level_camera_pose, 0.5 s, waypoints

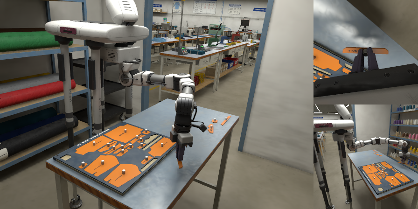R 124 542 847, 0 100 0, 30 0 -95, 11. Base. Camera 622, 2 35 94, 100 -6 0
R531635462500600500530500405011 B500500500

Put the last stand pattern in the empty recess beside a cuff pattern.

R520635464500600500593500463000
